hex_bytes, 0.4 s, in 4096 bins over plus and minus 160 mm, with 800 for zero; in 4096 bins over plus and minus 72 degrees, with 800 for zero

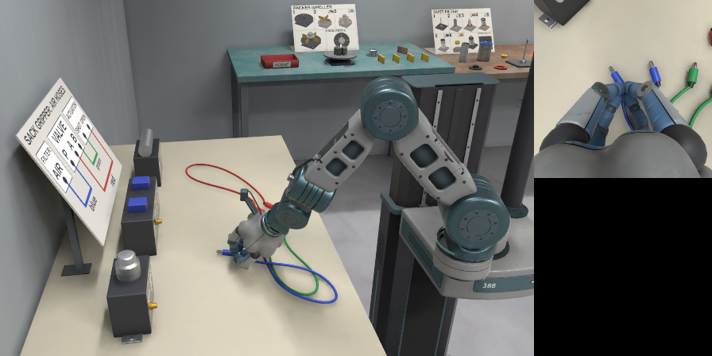R -69 723 1042, -49 74 46, 87 48 14, 4, tips 0 -9 160, 11 0 161, 0 15 159, -16 0 158. Base. Camera 747, 0 45 89, 100 0 0

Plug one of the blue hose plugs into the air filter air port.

6D476778A8497B0784FFF8008117D47B28007C08007A57C38678007C4800800800
